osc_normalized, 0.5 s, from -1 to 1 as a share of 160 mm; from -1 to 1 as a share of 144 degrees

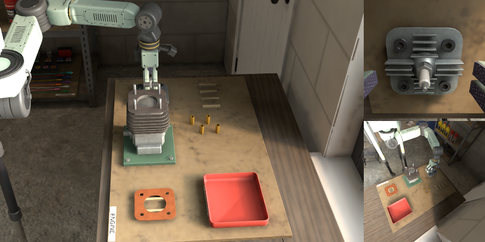R 604 275 68, 0 -1 -100, 0 -100 1, 119. Base. Camera 593 -1036 1005, 7 76 -64, 100 -7 2

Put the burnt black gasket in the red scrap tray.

[0.002, 0.000, 0.192, 0.000, 0.000, 0.000, -0.99, 0.000, 0.000, 0.000]
